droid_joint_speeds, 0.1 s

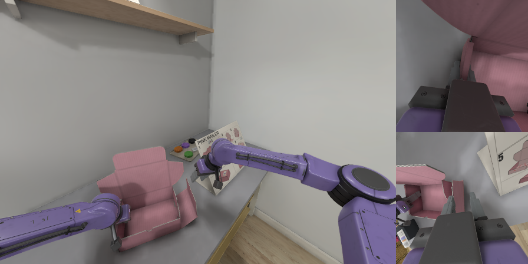R joints 114 54 74 107 -62 -70 64, 564 -155 955, 39 34 -86, 18 -94 -29, 37. L joints 122 39 47 111 -86 -62 96, 554 173 826, 44 3 -90, 6 -100 0, 13. Torso joints 639. Base. Camera 138 -27 1388, 87 -26 -43, -29 -96 0

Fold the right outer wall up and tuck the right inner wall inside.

[-0.02, 0.13, -0.05, 0.09, -0.19, 0.30, 0.24, 0.61, 0.00, 0.00, 0.00, -0.01, 0.00, 0.00, 0.00, 0.91, 0.000, 0.000, 0.000, 0.00]
